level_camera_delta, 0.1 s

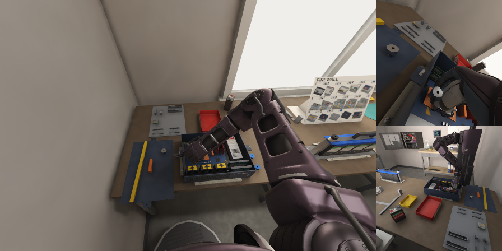R 13 596 338, 1 100 -1, 4 1 100, 18, tips 14 24 104, 20 55 105, 5 55 105, -8 34 51, -17 33 46. Base. Head -12 48. Camera 656, 0 74 67, 100 0 0

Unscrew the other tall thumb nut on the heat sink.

R500500501500451501485t500515496i499494498m500493497r500500499l500500498 B500500500
